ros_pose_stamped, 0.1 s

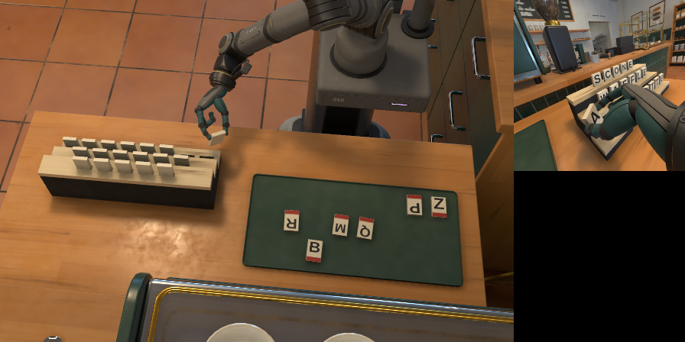R 359 -334 116, 78 36 -51, 47 -88 11, 17, tips 12 19 104, 15 60 105, 6 38 52. Base. Camera 1170 -150 1334, -51 -6 -86, -10 100 -1
pose: {position: {x: 0.3594, y: -0.3342, z: 0.1155}, orientation: {x: -0.837, y: -0.237, z: -0.488, w: 0.075}}
gripper: {position: 0.0170}
thumb: {thumb_x: 0.0121, thumb_y: 0.0192, thumb_z: 0.1043}
index: {index_x: 0.0149, index_y: 0.0595, index_z: 0.1054}
middle: {middle_x: 0.0057, middle_y: 0.0382, middle_z: 0.0522}
base: {forward: 0.0000, left: 0.0000, turn_left: 0.000}

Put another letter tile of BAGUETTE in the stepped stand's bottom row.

pose: {position: {x: 0.3657, y: -0.3825, z: 0.1040}, orientation: {x: -0.824, y: -0.100, z: -0.557, w: -0.004}}
gripper: {position: 0.0024}
thumb: {thumb_x: 0.0142, thumb_y: 0.0424, thumb_z: 0.0972}
index: {index_x: 0.0159, index_y: 0.0377, index_z: 0.0978}
middle: {middle_x: 0.0057, middle_y: 0.0374, middle_z: 0.0529}
base: {forward: 0.0000, left: -0.0001, turn_left: 0.000}
